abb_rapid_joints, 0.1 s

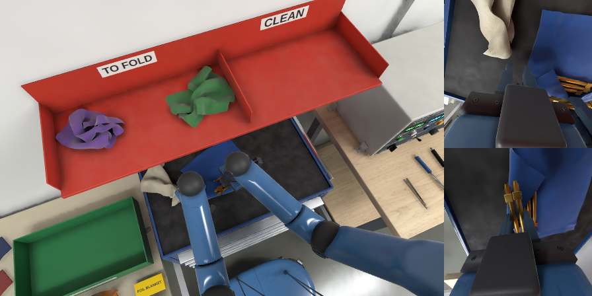R joints -29 22 85 -2 -100 -77, 532 28 58, 12 4 -99, 95 27 13, 24. L joints -7 12 97 -5 -98 22, 548 180 47, 20 6 -98, 29 -96 0, 24. Torso joints 841. Base. Camera 238 157 991, 42 -14 -90, -37 -93 -2
T_ROB_R: MoveAbsJ [-29.1,22.2,84.7,-1.7,-99.7,-77.1], vmax, fine, tool0;
T_ROB_R: g_MoveTo 23.6;
T_ROB_L: MoveAbsJ [-6.7,12.2,96.6,-5.0,-97.6,22.3], vmax, fine, tool0;
T_ROB_L: g_MoveTo 23.8;
Set_torso [840.9];
Set_base [0.0,0.0,0.0];

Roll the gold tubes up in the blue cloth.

T_ROB_R: MoveAbsJ [-29.1,21.9,85.1,-1.5,-100.5,-77.1], vmax, fine, tool0;
T_ROB_R: g_MoveTo 0.0;
T_ROB_L: MoveAbsJ [-6.7,12.3,96.5,-5.0,-97.6,22.3], vmax, fine, tool0;
